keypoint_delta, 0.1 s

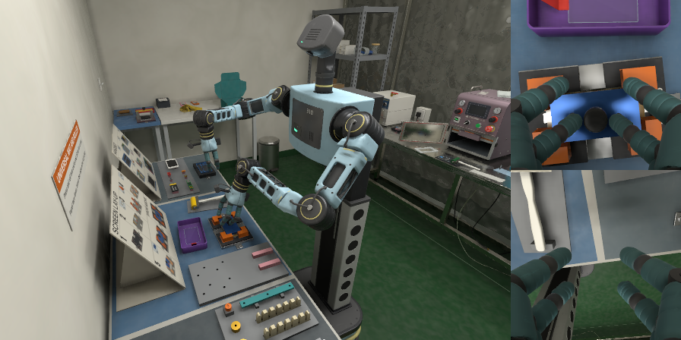R -200 564 1174, 9 100 2, -26 0 97, 42, tips 19 -29 131, 19 29 131, -19 29 131, -19 -29 131. L -120 649 883, -41 90 -13, -30 0 96, 47, tips 19 32 131, 19 -32 131, -19 -21 127, -19 21 127. Base. Camera 708, 0 45 89, 100 1 0

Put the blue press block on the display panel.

R500500500501500495499500504t500499500i500500500m500500500r500500500 L500499500499501504501501496t500500500i500500500m500491503r500509503 B500500500
